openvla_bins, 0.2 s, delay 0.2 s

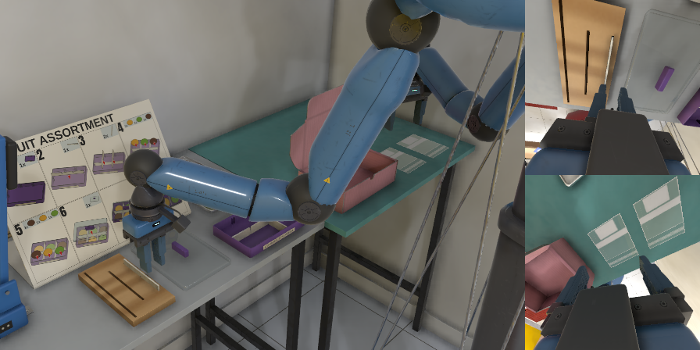R 405 -152 1718, -2 86 50, 89 -21 40, 94. L -230 180 1248, -2 86 51, 69 -35 63, 24. Base. Camera 849, 3 -86 -50

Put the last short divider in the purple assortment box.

128 128 128 128 128 128 255 128 128 128 127 128 128 65 128 128 128
